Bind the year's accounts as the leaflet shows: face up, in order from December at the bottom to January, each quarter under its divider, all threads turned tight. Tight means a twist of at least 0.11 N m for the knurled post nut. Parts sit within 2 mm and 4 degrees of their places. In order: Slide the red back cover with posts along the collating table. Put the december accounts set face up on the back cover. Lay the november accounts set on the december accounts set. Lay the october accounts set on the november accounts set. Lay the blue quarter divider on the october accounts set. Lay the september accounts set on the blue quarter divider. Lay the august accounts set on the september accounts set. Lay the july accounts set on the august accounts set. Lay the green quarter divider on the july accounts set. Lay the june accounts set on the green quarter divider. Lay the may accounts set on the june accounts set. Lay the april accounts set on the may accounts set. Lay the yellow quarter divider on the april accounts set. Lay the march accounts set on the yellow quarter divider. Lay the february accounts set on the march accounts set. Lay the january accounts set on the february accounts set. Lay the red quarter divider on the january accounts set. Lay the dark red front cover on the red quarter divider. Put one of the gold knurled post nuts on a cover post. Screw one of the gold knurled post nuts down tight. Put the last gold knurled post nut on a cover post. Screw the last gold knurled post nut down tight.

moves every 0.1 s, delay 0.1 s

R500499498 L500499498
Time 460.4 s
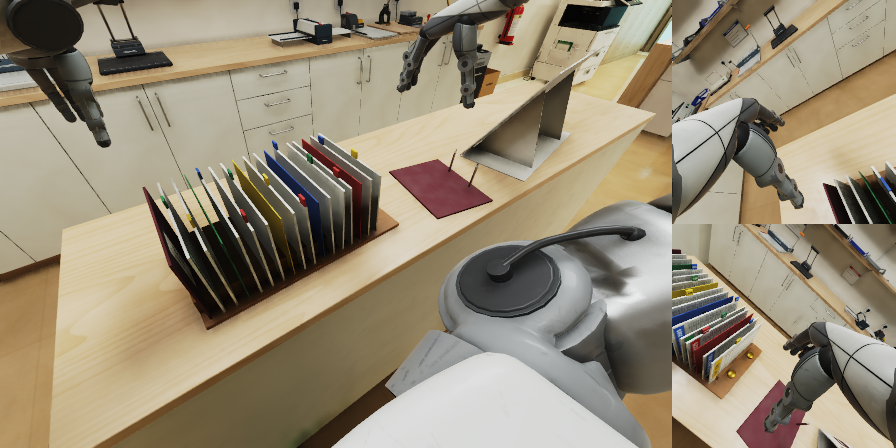C543 R542542376500600500432500573104t509490633i525612635m507613635r489613631e615499293 L408547355500600500568500427104t509510633i525388635m507387635r489387631e384524261 E457543

Ri499500500m500498500
Ri497500500m499479498r500489501
Ri494500500m498453484r499455493
Ri493500499m500443458r499438468
Rm501461455r500450443
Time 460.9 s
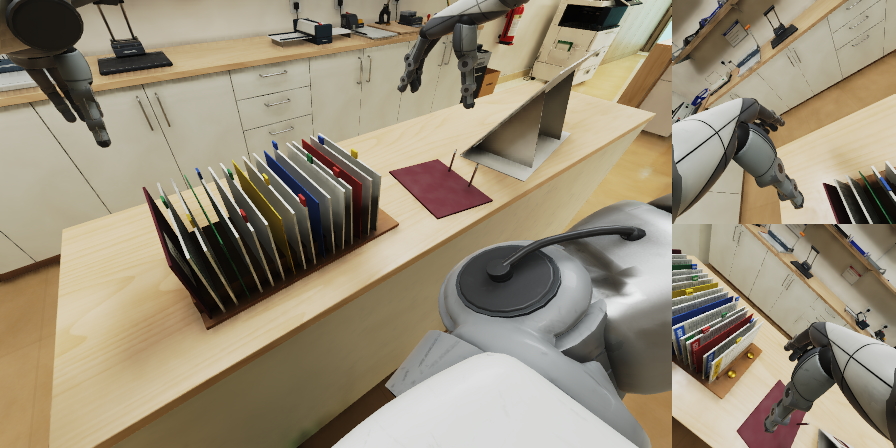C543 R542542376500600500432500573086t509490633i520612635m505573625r488579628e615499293 L408547355500600500568500427104t509510633i525388635m507387635r489387631e384524261 E457543

Rm502485470r500479452
Rm501497488r501496480
Rm500499493r501500493
Rm500500495
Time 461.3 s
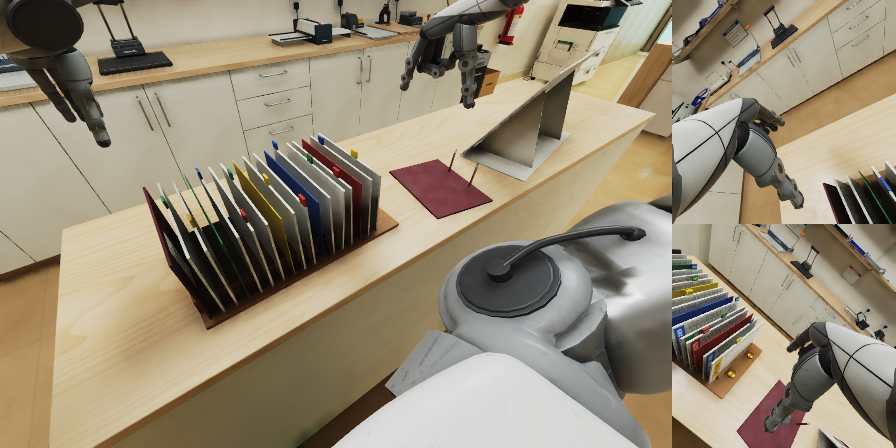C543 R542542376500600500432500573073t509490633i517612634m507547583r489543574e615499293 L408547355500600500568500427104t509510633i525388635m507387635r489387631e384524261 E457543

hold
Rt501505501i500492502 L501499496
Rt501507501i500490502 L504497491
R500498498i500492501 L504496482
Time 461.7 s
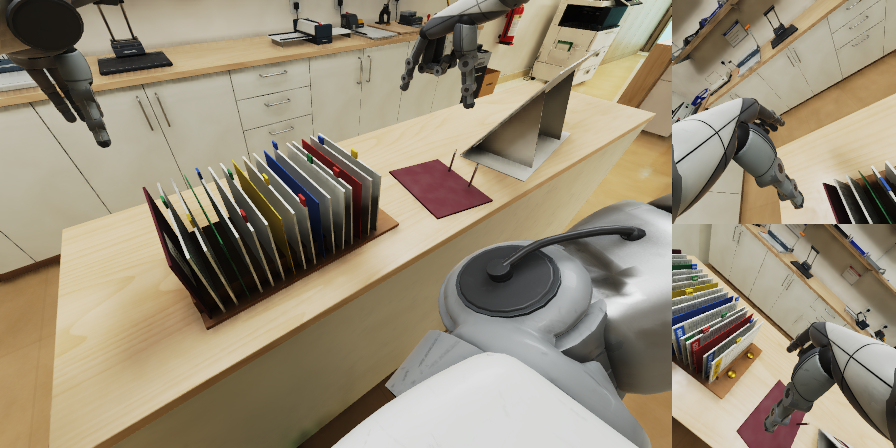C543 R542542376500600500432500573068t509493634i517607635m507547580r489543571e615499293 L409547354500600500568500427104t509510633i525388635m507387635r489387631e383524261 E457543

R500497498t501504500i500495500 L501496468
Rt501503500i500496500 L495497456e478489468
Rt501503500i500496500 L489498447e474485458
R500498498t501503500i500496500 L485498443e473492455
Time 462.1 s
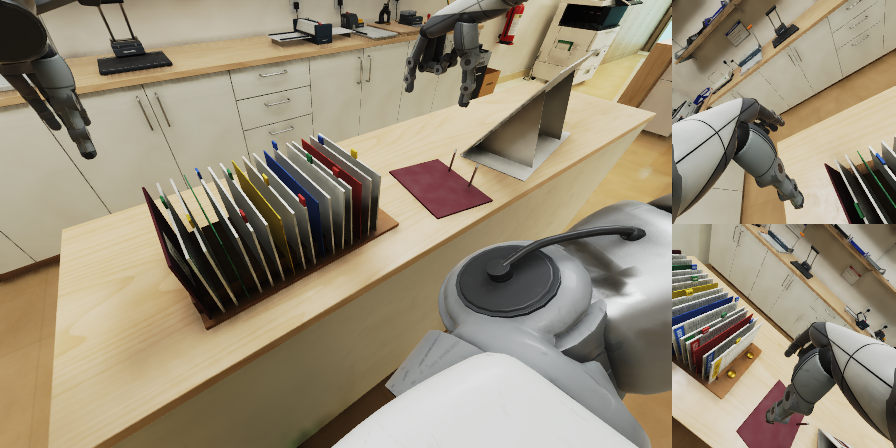C543 R542542376500600500432500573057t510500634i517599636m507547580r489543571e615499293 L408546338499600501568501427104t509510633i525388635m507387635r489387631e375520248 E457543

Rt501503500i500496500 L483499443e474494452
R500498499t501503500i500496500 L483500444e479487447
Rt501504500i500496500 L483499443e481489444
Ri500496500 L483499442e483496445
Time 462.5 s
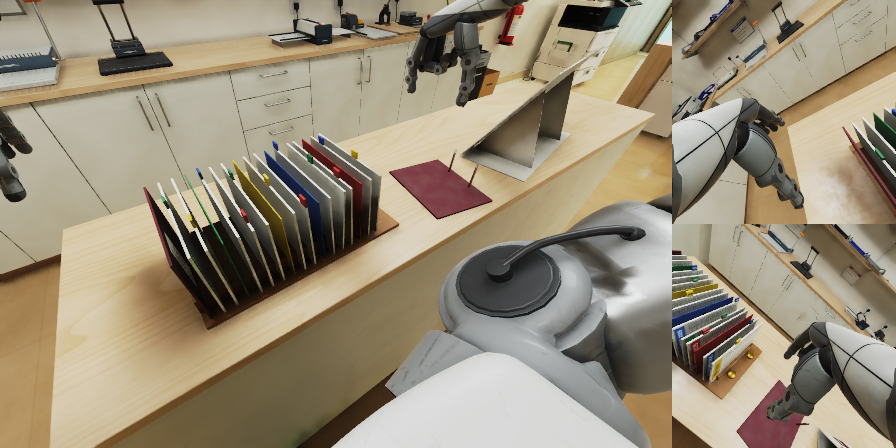C543 R542541376500600500432500573051t511503634i517594636m507547580r489543571e615499293 L402546318499600501568501427104t509510633i525388635m507387635r489387631e365517226 E457543

R500498498t501504500i500496500 L483499442
R500498499t501504500i500496500 L483500442
R500498499t501504500i500496500 L483500443
R500498499t500504500i499495500 L483500443
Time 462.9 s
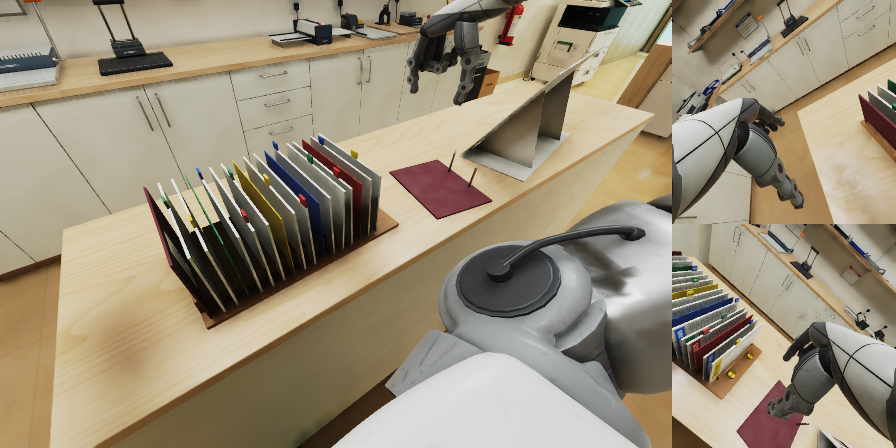C543 R542541377500600500432500573044t512508634i517589636m507547580r489543571e615499294 L395546295499600501568501427104t509510633i525388635m507387635r489387631e360518202 E457543

R500498498i499495500 L483499442
R500498498t501503500i500495500 L485499448
Ri500494500 L489500462
Rt500502500i500494500 L493500476e498518483
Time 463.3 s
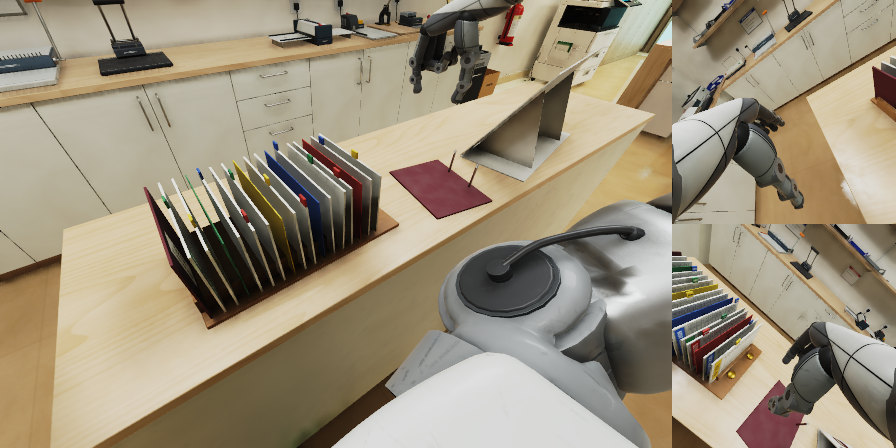C543 R542541377500600500432500573036t512512634i516582636m507547580r489543571e615499294 L388546273499600501568501427104t509510633i525388635m507387635r489387631e362518178 E457543

Rt501503500i500494500 L496499483499500500500e486543510
R500499500i500494500 L496499484e478572539
Rt501504500i500494500 L493500485e482570541
Rt501504500i500494500 L494501490499499499500e492541527
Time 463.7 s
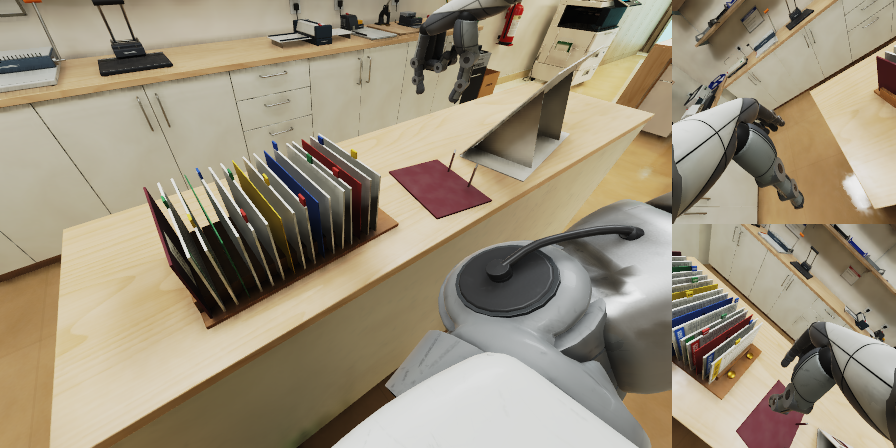C543 R542541377500600500432500573030t513515634i516575636m507547580r489543571e614499294 L387546267500600501568501426104t509510633i525388635m506387635r489387631e355542187 E457543

Rt501505500i500494500
Rt501505500i500493499
Rt501505500i501493499
Rt501505500i501494500 L500500499
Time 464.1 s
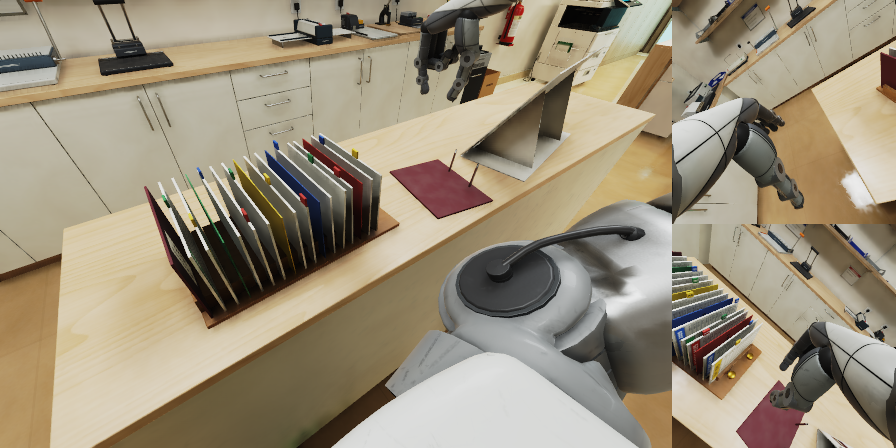C543 R542540377500600500432500573020t514521634i517567635m507547580r489543571e614499294 L386546265500600500568500427104t509510633i525388635m506387635r489387631e355544189 E457543

Rt501505500
Rt501505500i500496500
R500498498t501505500i500495500 L500499498
R500498497t501505500i500495500 L500499497
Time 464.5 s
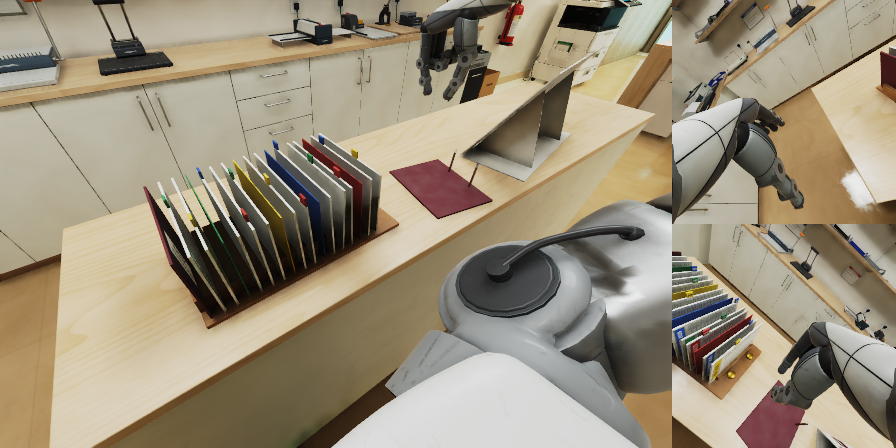C543 R542540377500600500432500573011t515527634i517561636m507547580r489543571e615499294 L386546265500600500568500427104t509510633i525388635m506387635r489387631e355544189 E457543

Rt501505500i501495500
Rt501505500
Rt501504500
Rt501504500
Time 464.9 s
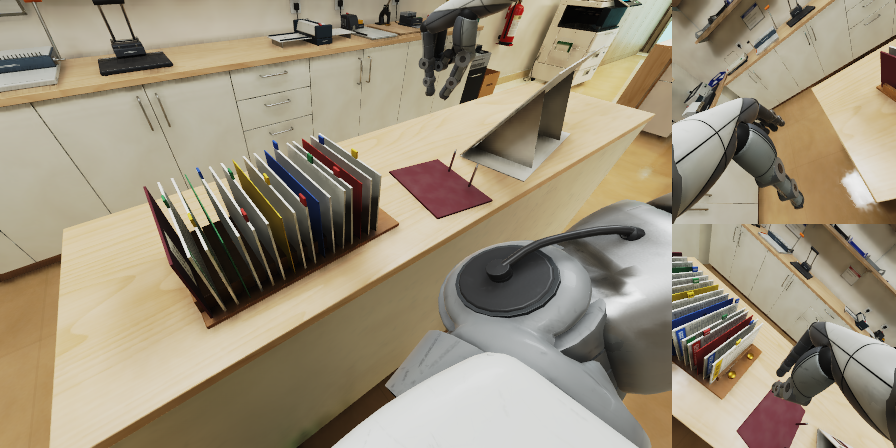C543 R542540376500600500432500573001t516534634i518556636m507547580r489543571e615498294 L386546265500600500568500427104t509510633i525388635m506387635r489387631e355544189 E457543

Rt501504501i500499500
R501497499t501504501 L501497499
R501493499t501505500e500493501 L501492499e500494501
R500486499t501507500e500486501 L500486499e500487500
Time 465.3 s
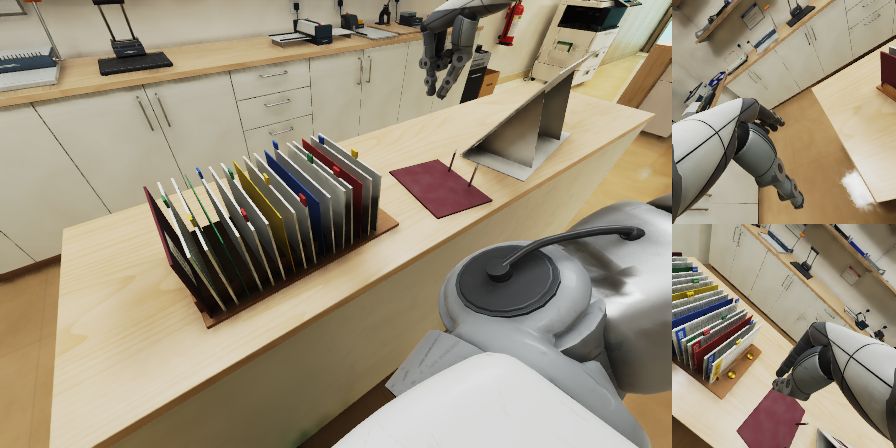C543 R542540376500600500432500573000t516538635i518554635m507547580r489543571e615498294 L386545265500600500568500427104t509510633i525388635m506387635r489387631e355543189 E457543

R500479498t501506499e500480501 L500480498e500481500
R500474498t501503499i499500500e499478501 L500475498e500477501
R500473498t500505498i500496499m500500499r500500499e499477501 L500473498e500476502
R500475499i501495498m500500497r500500497e499478502 L500475499e500477501
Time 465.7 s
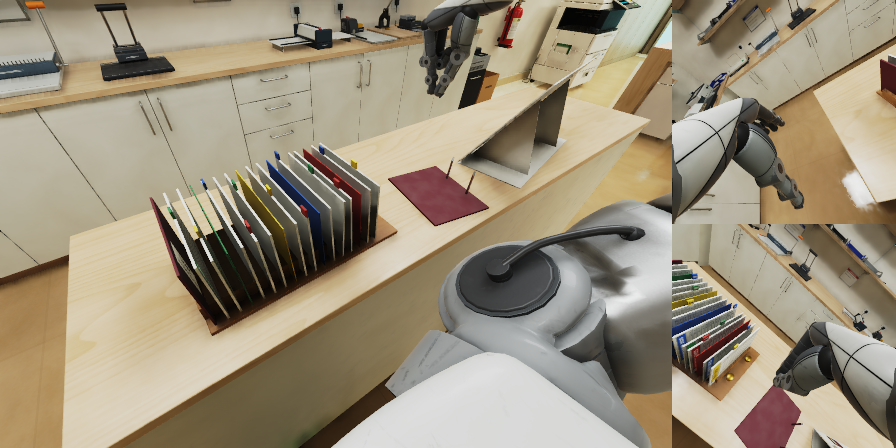C543 R542539376500600500432500573000t517542635i518555636m507547580r489543571e614497294 L386544265500600500568500427104t509510633i525388635m506387635r489387631e355542189 E457543

R500477499m500500496e500479502 L501477499e500479501
R501478499i501496499r500500497e500479501 L501478499e500480500
R501478498m500500497r500501497e500479501 L500479498e500480500
R500479498e500478501 L500479498e500480500
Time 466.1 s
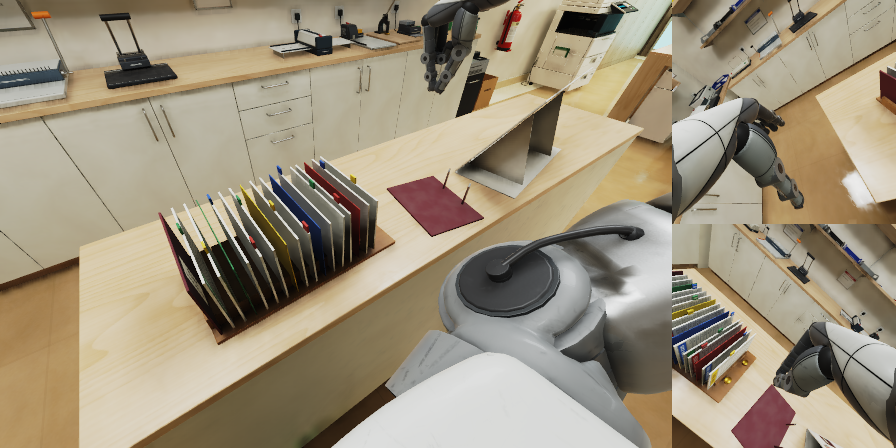C543 R542538376500600500432500573000t517542634i518555636m507547576r489544568e614497294 L386544265500600500568500427104t509510633i525388635m506387635r489387631e355542189 E457543

R500478498m500500498e500477501 L500478498e500479500
R500477499e499477501 L500477499e500478500
R501478499e499479501 L500478499e500480501
R500480499e500480501 L501480499e500481501
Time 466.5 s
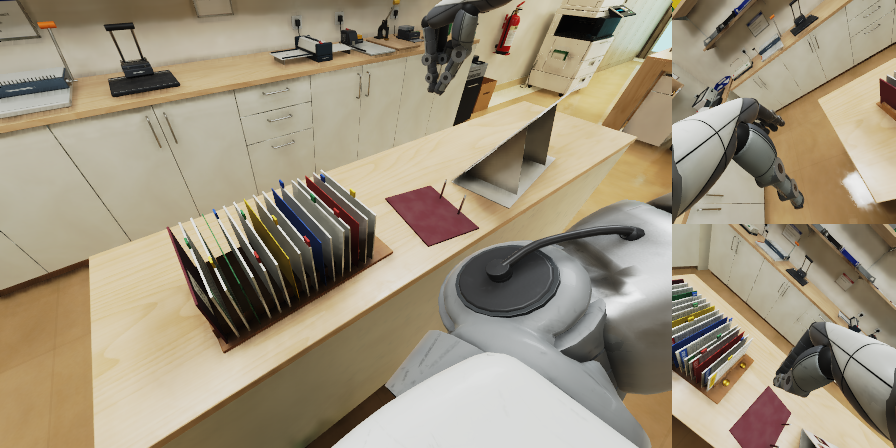C543 R542538376500600500432500573000t517542634i519554635m507547574r489544566e614498294 L386544265500600500568500427104t509510633i525388635m506387635r489387631e355543189 E457543

R500483499t501504499r500500499e501480501 L501483498e500483499
R500488498e501483501 L501488498e500488498
R501494498i501497499
hold
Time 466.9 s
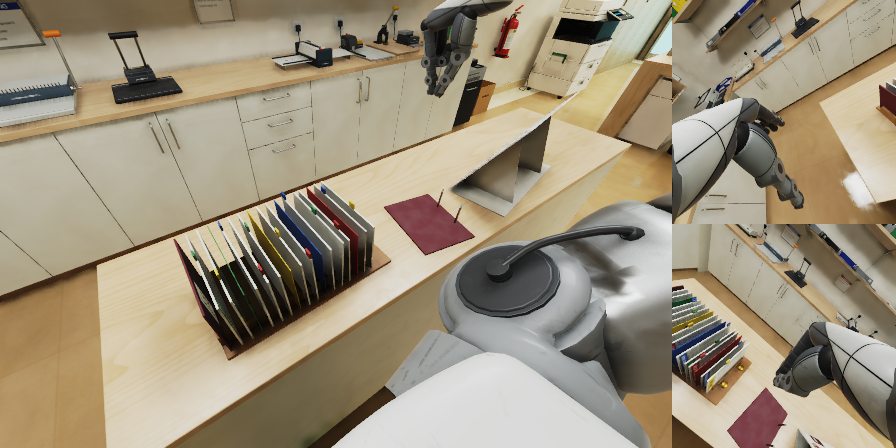C543 R542541376500600500432500573000t517542635i519554635m507547574r489544565e615498294 L386546265500600500568500427104t509510633i525388635m506387635r489387631e355544189 E457543

Rt501503498i500498499
Rt500502499i499500500m500500501r500500502 L500499499
Rt501503499m500500502
Rt501505498i500499499
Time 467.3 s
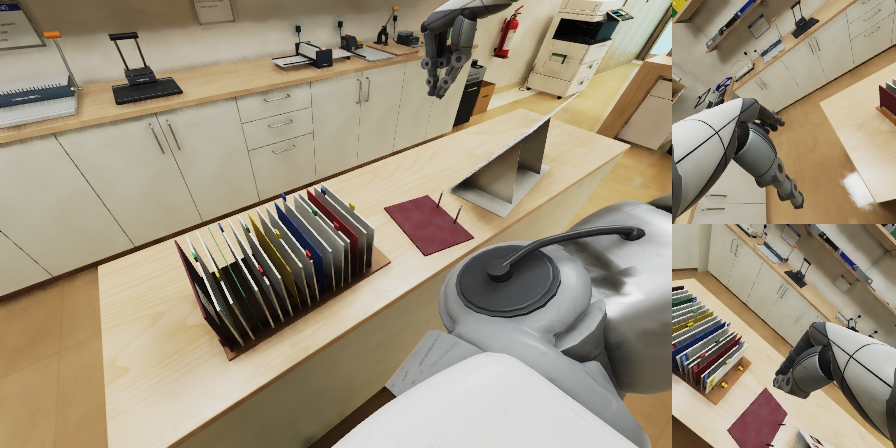C543 R542540376500600500432500573000t517540634i518554635m507547574r489544566e615499293 L386546265500600500568500427104t509510633i525388635m506387635r489387631e355544189 E457543

Rm500501500r501500500 B500499500
Rt501504499m500500499r500500499 B497492497
B493481494
Rm500500499r500500499 B489469490
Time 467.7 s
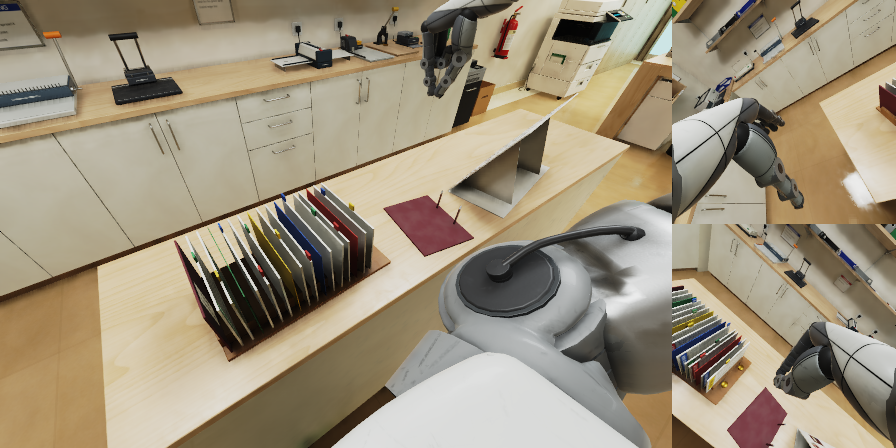C543 R542540376501600500432500573000t517542634i518555635m507547574r489544566e617499294 L386547265501600500568500427104t509510633i525388635m506387635r489387631e357544190 E457543

B485458487
B481449483
B478442481
B477439480
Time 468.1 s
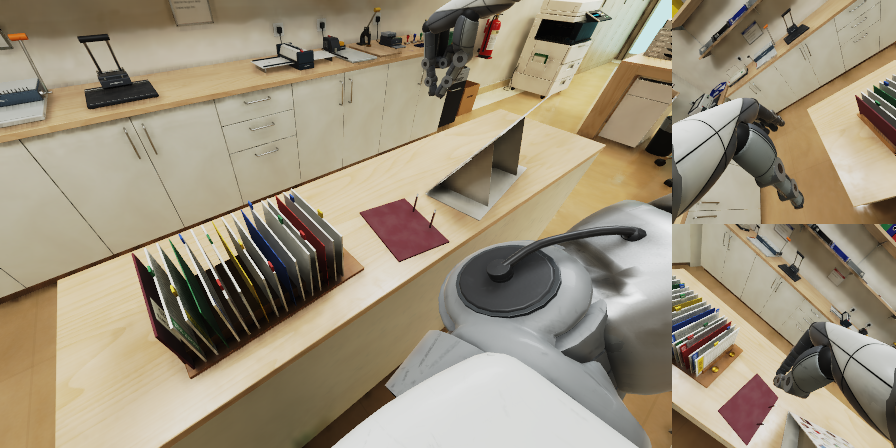C543 R542540376500600500432500573000t517542634i518555635m507548574r489544566e619499294 L386546265500600500568500427104t509510633i525388635m506387635r489387631e358544191 E457543

R500499498 B477437480
B477438480
B478441481
B481448483
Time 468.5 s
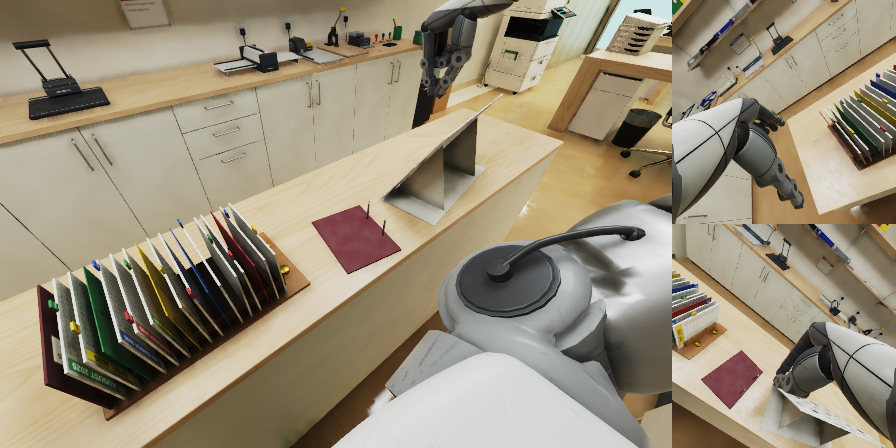C543 R542540376500600500432500573000t517542634i518555635m507548574r489544566e618499294 L386546265500600500568500427104t509510633i525388635m506387635r489387631e357544191 E457543

B484457486
B488467489
B492478493
hold
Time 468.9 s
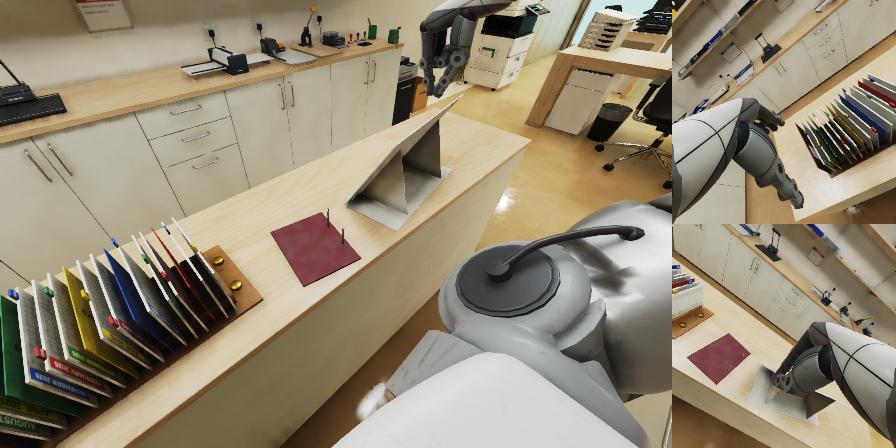C543 R541540376500600500432500573000t517542634i518555635m507548574r489544566e613498293 L385546264500600500568500427104t509510633i525388635m506387635r489387631e353544187 E457543

hold
Ri501497499
hold
hold
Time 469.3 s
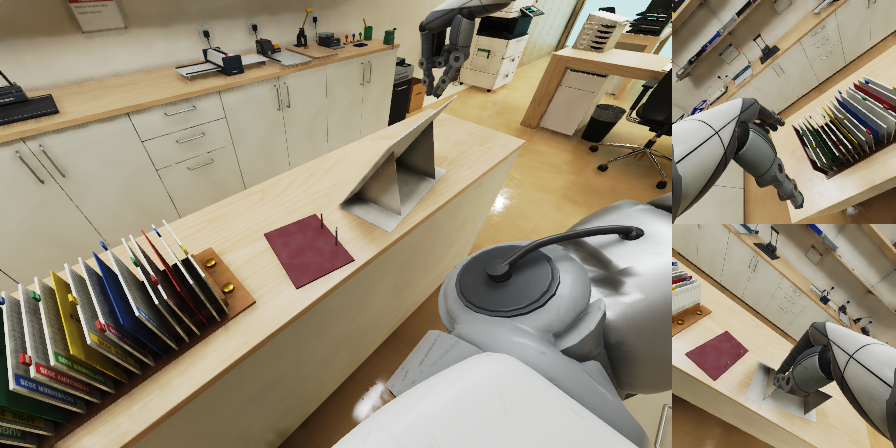C543 R542540376500600500432500573000t517542634i519555635m507548574r489544566e615498294 L386546265500600500568500427104t509510633i525388635m506387635r489387631e356544189 E457543

hold
hold
hold
hold
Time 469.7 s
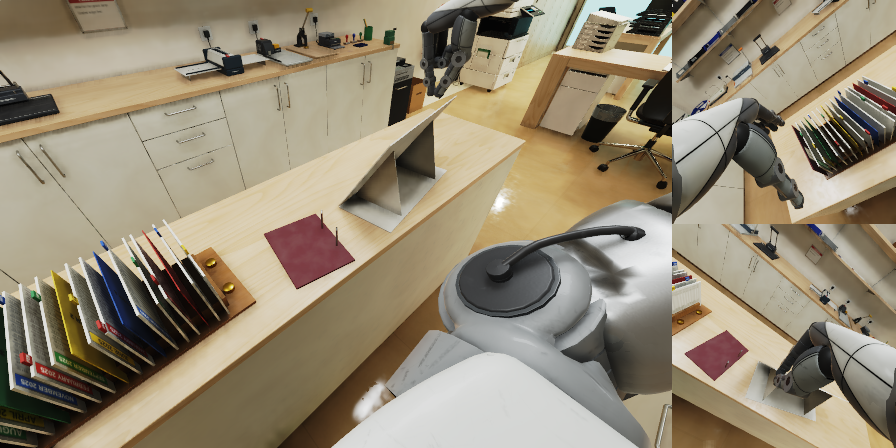C543 R542540376500600500432500573000t517542634i519555635m507548574r489544566e614499293 L386546265500600500568500427104t509510633i525388635m506387635r489387631e354544189 E457543

hold
hold
E509498
E533494
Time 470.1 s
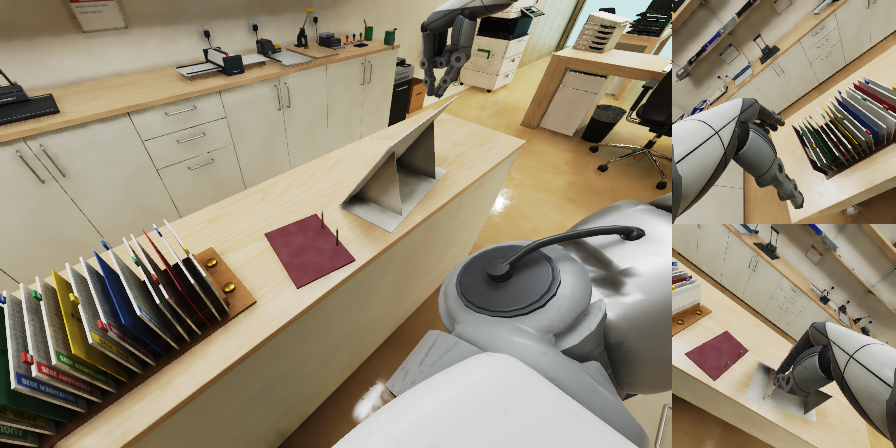C543 R542540376500600500432500573000t517542634i519555635m507548574r489544566e615499293 L386546265500600500568500427104t509510633i525388635m506387635r489387631e355544189 E457543

Rt500502499 E565488
E591484
E599482
E584485
